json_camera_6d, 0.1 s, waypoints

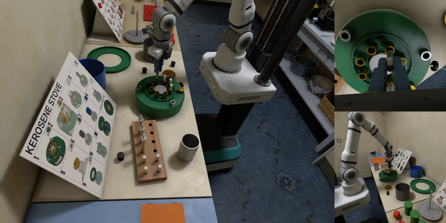R -40 -185 935, -13 67 73, 58 -55 60, 10. Base. Camera 722, 13 -67 -73
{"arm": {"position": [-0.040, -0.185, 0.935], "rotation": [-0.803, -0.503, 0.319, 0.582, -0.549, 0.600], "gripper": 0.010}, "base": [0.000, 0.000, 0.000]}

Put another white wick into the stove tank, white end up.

{"arm": {"position": [-0.042, -0.176, 0.944], "rotation": [-0.803, -0.503, 0.319, 0.582, -0.548, 0.601], "gripper": 0.000}, "base": [0.000, 0.000, 0.000]}
